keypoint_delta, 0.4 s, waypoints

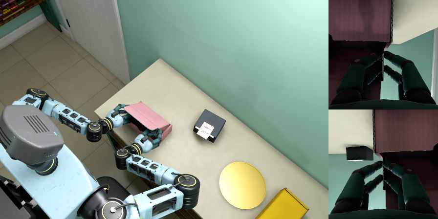R -25 1158 480, 62 41 67, -73 -2 68, 0, tips 18 -6 130, 19 7 130, -19 7 131, -19 -6 131. L -161 1158 601, 60 41 69, -76 2 65, 0, tips 19 6 131, 19 -7 131, -19 -6 131, -19 6 130. Base. Camera 1270, 0 89 46, 100 -1 0

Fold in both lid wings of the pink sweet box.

R498507497502492502502492502t500518490i500472481m500469479r500529479 L496509497504491503504491503t500480488i500530480m500529481r500474484 B500500500
